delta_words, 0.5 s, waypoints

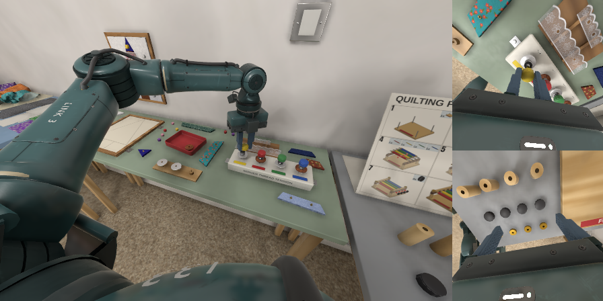R 544 265 14, 0 100 0, 94 0 -35, 110. L 62 309 400, 0 100 0, 96 0 28, 25. Base. Head 21 40. Camera 406, 0 64 77, 100 0 0

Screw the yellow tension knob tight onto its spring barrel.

R right 0 L left 4 down 5 away 10 ccw 14 close 9 B500500500
